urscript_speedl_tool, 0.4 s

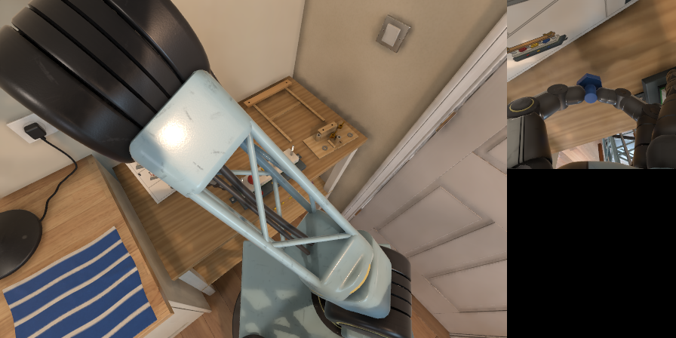R -198 789 409, 5 100 1, 98 -5 18, 13, tips 0 -20 157, 30 113 166, 0 16 160, -30 110 169. Base. Head 1 59. Camera 1646, 0 85 52, 100 0 0

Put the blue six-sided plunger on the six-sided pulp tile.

speedl(in_tool([0.030, 0.229, -0.086, -0.02, 0.06, -0.87]), a=5)
rq_move(255)
set_thumb([0.000, 0.000, 0.000])
set_index([0.000, -0.021, 0.012])
set_middle([0.000, -0.003, 0.000])
set_ring([0.000, -0.015, 0.008])
set_base([0.000, 0.000, 0.000])
set_head([0.00, 0.00])
